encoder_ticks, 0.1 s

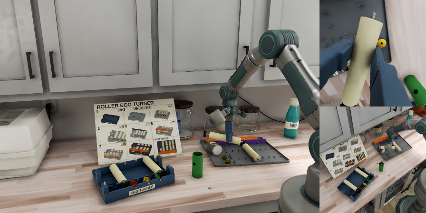R joints 12 39 96 -2 48 -47, 585 -126 131, -6 -1 -100, -58 81 2, 34. Torso joints 416. Base. Camera -284 816 648, 83 -50 -26, -52 -85 -2
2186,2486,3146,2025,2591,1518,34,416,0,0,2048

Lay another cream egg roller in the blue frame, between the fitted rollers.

2121,2479,3140,2023,2589,1393,0,416,0,0,2048
